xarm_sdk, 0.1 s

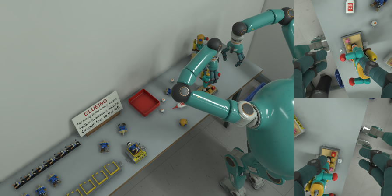R 411 3 228, -1 -2 -100, -92 -40 2, 58, tips 0 -38 146, 12 37 146, -12 37 147. L 392 187 225, -1 0 -100, 98 -21 -1, 58, tips 0 38 146, 12 -37 147, -12 -37 147. Base. Camera -356 1027 1475, 52 -31 -80, -54 -84 -3
right.set_servo_cartesian([410.7, 2.6, 228.0, 179.0, -1.1, -66.6])
right.set_gripper_position(389)
right.move_thumb(0.0, -38.0, 145.6)
right.move_index(11.5, 36.8, 146.4)
right.move_middle(-11.5, 36.8, 146.6)
left.set_servo_cartesian([392.5, 186.8, 225.5, -179.6, 0.1, 78.0])
left.set_gripper_position(391)
left.move_thumb(0.0, 38.2, 145.7)
left.move_index(11.5, -36.7, 146.6)
left.move_middle(-11.5, -37.1, 146.5)
base.move(0.0, 0.0, 0.0)

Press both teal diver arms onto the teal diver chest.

right.set_servo_cartesian([409.3, 50.1, 226.1, 179.5, -0.8, -63.3])
right.move_thumb(0.0, -38.4, 145.6)
right.move_index(11.5, 36.5, 146.4)
right.move_middle(-11.5, 36.5, 146.9)
left.set_servo_cartesian([392.4, 186.7, 225.5, -179.7, 0.2, 78.1])
left.set_gripper_position(396)
left.move_thumb(0.0, 38.8, 145.7)
left.move_index(11.5, -37.3, 146.6)
left.move_middle(-11.5, -37.8, 146.6)
base.move(0.1, 0.2, 0.0)
